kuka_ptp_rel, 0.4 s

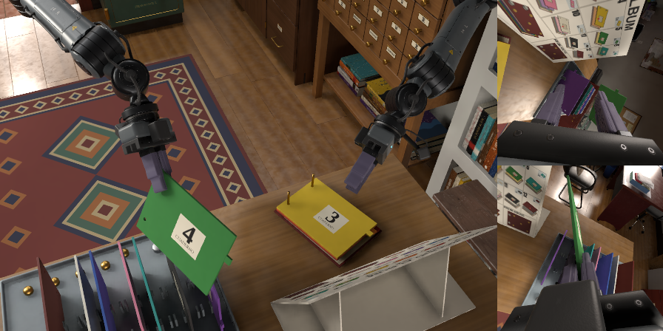R joints 56 56 -68 105 -34 -31 53, 626 -216 339, 72 27 -64, 65 -61 46, 9. L joints 30 53 -55 102 -18 -11 -25, 572 166 260, 65 -57 -51, 47 -22 85, 50. Torso joints 641. Base. Camera 1271 -58 1081, -68 1 -73, 3 100 -2

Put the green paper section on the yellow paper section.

R: PTP_REL {A1 2.87, A2 -9.71, A3 -5.86, A4 3.66, A5 -1.20, A6 -12.33, A7 -8.60}
R: GRIP(0.0)
L: PTP_REL {A1 16.83, A2 -12.22, A3 1.28, A4 -7.19, A5 -26.85, A6 -10.03, A7 20.37}
